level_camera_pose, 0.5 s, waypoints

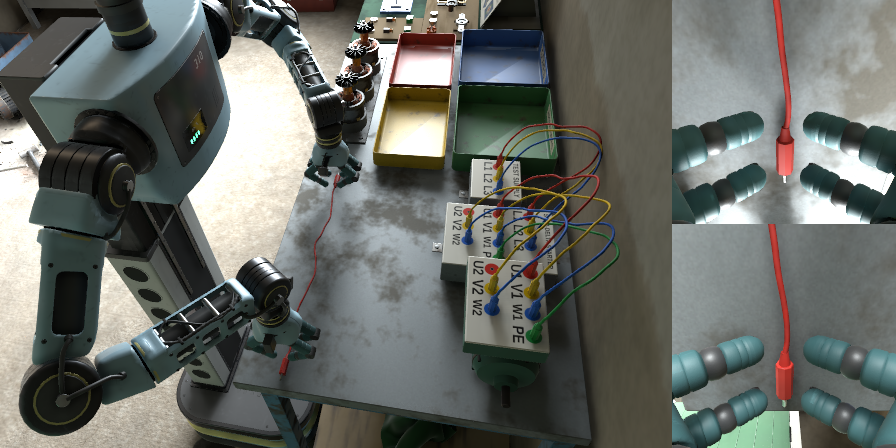R -175 873 459, 0 100 0, 98 0 -19, 20, tips 19 -18 109, 19 18 109, -19 18 109, -19 -18 109. L -84 874 905, 0 100 0, -98 0 20, 20, tips 19 18 109, 19 -19 109, -19 -19 109, -19 18 109. Base. Camera 894, -7 75 66, 100 9 0
R456718365500600500598500481020t500500500i500500500m500500500r500500500 L479719476500600500402500520020t500500500i500500500m500500500r500500500 B500500500

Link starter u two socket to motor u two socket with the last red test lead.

R456726365500600500598500480020 L479726476500600500402500520020
